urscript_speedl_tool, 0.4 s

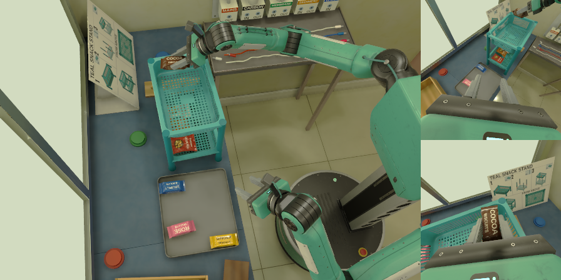R -95 1056 812, -78 63 -2, -2 0 100, 35. L 130 989 330, -52 66 54, 77 9 64, 45. Base. Camera 1433, 3 90 43, 100 -3 0

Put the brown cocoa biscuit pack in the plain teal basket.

speedl(in_tool([-0.109, -0.003, 0.125, 0.00, 0.00, 0.00]), a=5) # right
rq_move(174) # right
speedl(in_tool([0.000, 0.000, 0.000, 0.00, 0.00, 0.00]), a=5) # left
rq_move(151) # left
set_base([0.000, 0.000, 0.000])
